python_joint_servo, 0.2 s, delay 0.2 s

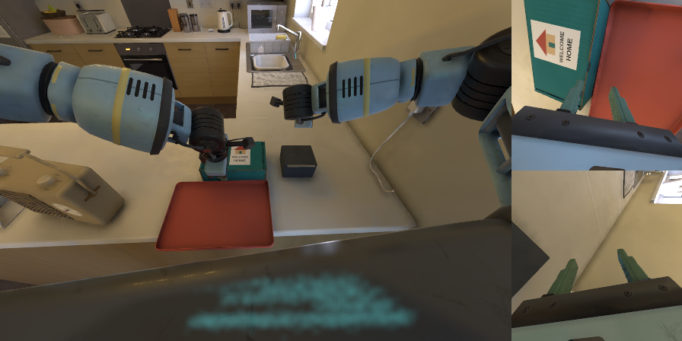R joints 119 30 -122 98 -132 83 6, 607 -271 213, 68 -51 -53, 58 -8 81, 70. L joints 123 13 -124 105 -93 55 -7, 462 38 120, 33 -4 -94, -93 15 -33, 45. Torso joints 513. Base. Head -8 49. Camera 95 -11 525, 65 -9 -75, -14 -99 0
right.servo_j([2.074, 0.526, -2.130, 1.705, -2.310, 1.448, 0.111])
right.gripper.move(0.070)
left.servo_j([2.148, 0.231, -2.161, 1.831, -1.631, 0.959, -0.128])
left.gripper.move(0.045)
torso.move(0.513)
base.move(0.000, 0.000, 0.000)
head.move(-0.141, 0.854)

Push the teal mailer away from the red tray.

right.servo_j([2.089, 0.563, -2.142, 1.714, -2.318, 1.441, 0.091])
left.servo_j([2.132, 0.177, -2.176, 1.818, -1.670, 0.934, -0.065])
left.gripper.move(0.037)
head.move(-0.139, 0.854)
